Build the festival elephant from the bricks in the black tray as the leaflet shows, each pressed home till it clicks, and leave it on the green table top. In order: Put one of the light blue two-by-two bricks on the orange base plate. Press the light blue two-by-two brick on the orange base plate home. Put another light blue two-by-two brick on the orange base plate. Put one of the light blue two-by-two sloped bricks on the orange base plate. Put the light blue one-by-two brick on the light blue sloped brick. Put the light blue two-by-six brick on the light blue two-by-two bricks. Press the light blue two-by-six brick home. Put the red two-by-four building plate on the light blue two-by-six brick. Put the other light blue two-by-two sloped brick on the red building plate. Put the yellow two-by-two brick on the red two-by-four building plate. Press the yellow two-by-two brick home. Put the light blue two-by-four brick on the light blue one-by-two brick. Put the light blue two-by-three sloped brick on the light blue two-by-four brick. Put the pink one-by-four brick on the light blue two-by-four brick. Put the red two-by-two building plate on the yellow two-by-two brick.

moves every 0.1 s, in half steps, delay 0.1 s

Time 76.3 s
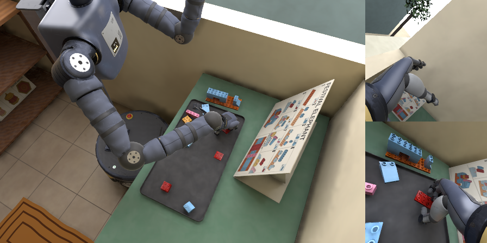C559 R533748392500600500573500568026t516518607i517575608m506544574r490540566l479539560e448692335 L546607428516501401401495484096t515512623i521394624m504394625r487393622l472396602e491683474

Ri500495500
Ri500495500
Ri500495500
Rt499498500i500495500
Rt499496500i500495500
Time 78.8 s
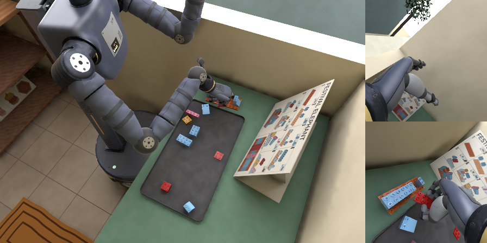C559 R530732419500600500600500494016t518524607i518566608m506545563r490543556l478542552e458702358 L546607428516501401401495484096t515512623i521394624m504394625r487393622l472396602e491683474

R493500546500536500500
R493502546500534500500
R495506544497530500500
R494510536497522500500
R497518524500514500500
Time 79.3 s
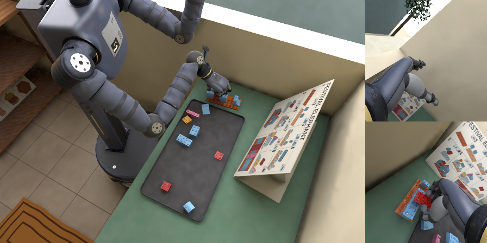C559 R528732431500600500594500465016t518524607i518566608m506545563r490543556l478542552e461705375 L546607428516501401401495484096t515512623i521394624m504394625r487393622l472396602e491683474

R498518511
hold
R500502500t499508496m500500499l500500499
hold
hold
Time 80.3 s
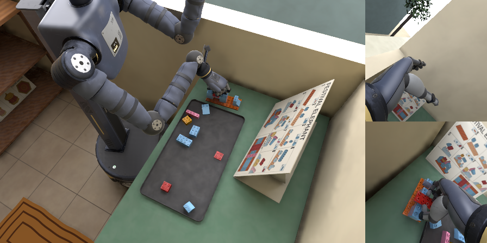C559 R529736433501600505592501461016t517525607i518566608m506545562r490543556l478542551e460707375 L546607427516501401401495484096t515512623i521394624m504394625r487393622l472396602e491683474

R500508500
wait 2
R500502500500500500500
hold
Rt499510495i502487494
Rt499516493i503482491m500500501
R500504500t500517492i504482490
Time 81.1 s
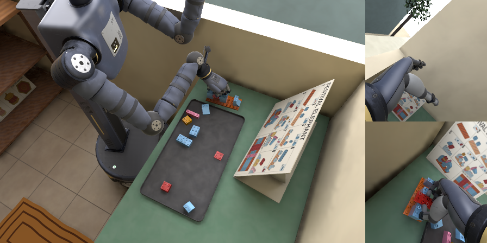C559 R529737433501600505592501461016t517525607i517566608m506545563r490543556l478542551e459707375 L546607428516501401401495484096t515512623i521394624m504394625r487393622l472396602e491683474

R500506500t500518492i504480490
R500510500e501498496
R500516500500500500500
R499520499
R499522499
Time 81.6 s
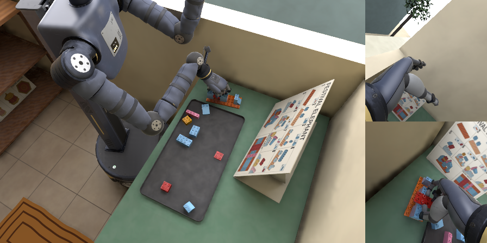C559 R529738433502600506592501461016t517525607i521566608m506545563r490543556l478542551e459707375 L546606428516501401401495484096t515512623i521394624m504394625r487393622l472396602e491683474

R499522499
hold
R499524499t502519492i500481490m500500499r500501500
hold
hold
hold
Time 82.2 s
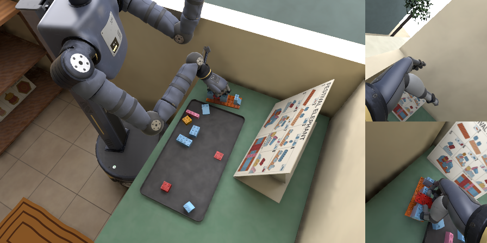C559 R529738433502600506592501461016t515525607i517567608m506545562r490543556l478542551e459707375 L545606428516501401401495484096t515512623i521394624m504394625r487393622l472396602e491683474

R497510494t503514494i503485493
R498498496t501505498i501494498
R500496497t499499500i499501500
Rt499498500i499502500
Rt499496500i499504500
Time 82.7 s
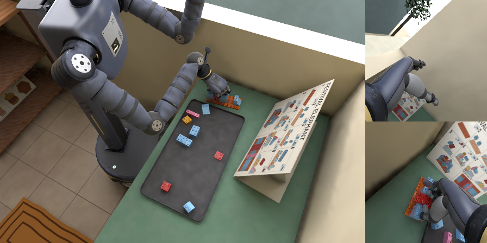C559 R529737433501600505592501461017t515524607i517567608m506545562r490543556l478542551e459707375 L546607428516501401401495484096t515512623i521394624m504394625r487393622l472396602e491683474

R499496501t499494500i499507500m500500502r500499501l500499501
R500486500t500497500m500499506r500500503
R500474500t501499499m500499509r500499504l500499504
R500464500m500499507r500497505
R500460500i500500499m500500506r500498506l501499506
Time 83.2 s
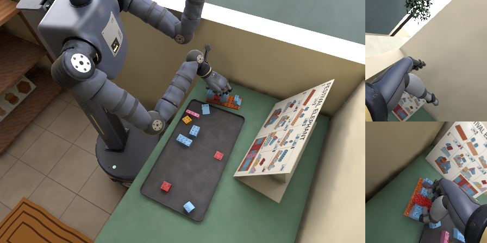C559 R528733433501600505592501460024t515520606i516574608m506543571r490542560l478540554e461706375 L546607428516501401401495484096t515512623i521394624m504394625r487393622l472396602e491683474

R500466500t501500500r500500504l501500503
R500478500r500501503l500500503
R500490500r500500502l500500502
hold
hold
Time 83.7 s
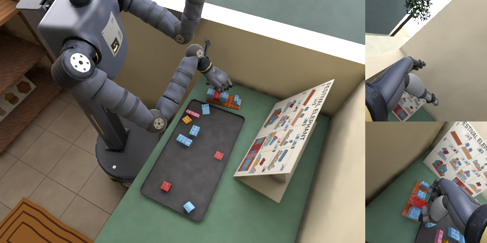C559 R528727433501600505592501461024t516520606i516574607m506544574r490541566l478540559e462704376 L546607428516501401401495484096t515512623i521394624m504394625r487393622l472396602e491683474

hold
Rt501499504i499503506
Rt501491513i498513515
Rt502479517i498524516
Rt497472512i500526509
Rt500478505l501499501
Rt499489500i501507499
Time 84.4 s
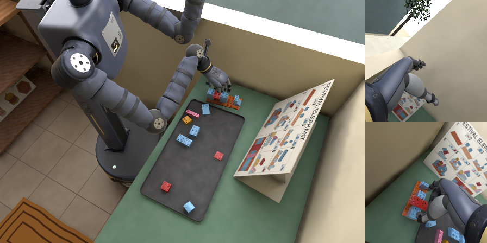C559 R529727433501600505592501461062t516496624i514602624m506544574r490541566l478540559e462704376 L546607428516501401401495484096t515512623i521394624m504394625r487393622l472396602e491683474

Rt499495499
Ri500501500
hold
hold
R493490478t500510501i500488502
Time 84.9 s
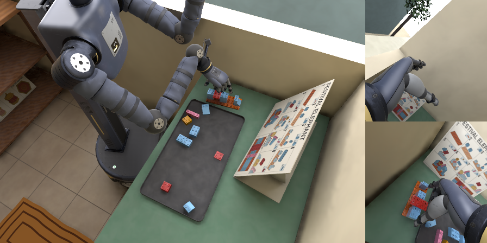C559 R529727433501600505592501461072t515488623i515606624m506544574r490541566l479539560e462704376 L546607428516501401401495484096t515512623i521394624m504394625r487393622l472396602e491683474

R487480452t500511502e492496455
R478480426t500514501i500488501e482496434
R473486408499502501500t500512500i500489500e470498423
R471492398t500510500i500489500
R471496398496502502500t500511500i500489500
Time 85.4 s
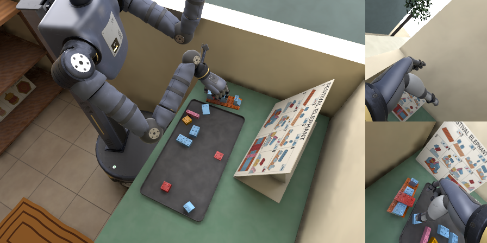C559 R524723415501600505592501460046t515505625i515588626m506544574r490541566l479539560e456704359 L546607428516501401401495484096t515512623i521394624m504394625r487393622l472396602e491683474

R470498399494504503500t500511500i500489500
R470498399493506505500t500510500i500495500
R471500398490506505500t500502500i500496500e453480430
R473502399490508505500t500502500i500498500e455474431
R472504401490508505500t500500499i500496500
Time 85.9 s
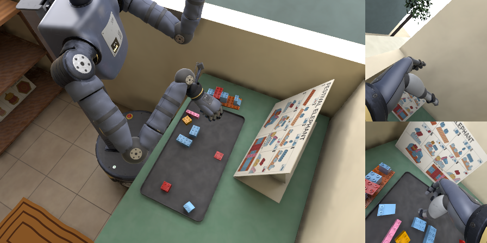C559 R516723388498600499590501456029t515516625i515577626m506544574r490541566l479539560e443700339 L546607428516501401401495484096t515512623i521394624m504394625r487393622l472396602e491683474

R473504399489510506500t501507499i501491499m500500499r500500499l500501498
R473504399488510508500t500501500i500500499m500500501r500499500l500501500
R473506399485512508500i500502500
R472508401483512509500m500500501r500500501l500500501
R472508401483514509500
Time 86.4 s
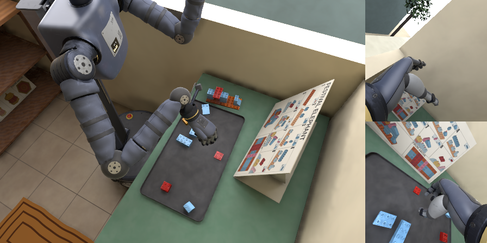C559 R508724361492599488585501447026t515519624i515574625m506544574r490540566l479540560e430693326 L546607428516501401401495484096t515512623i521394624m504394625r487393622l472396602e491683474

R473508399484514512500e466464463
R473510399482516514500e472464469
R474512401481516515500e476470476
R474516401481518515500e479478481
R474518401479520516500e487482485
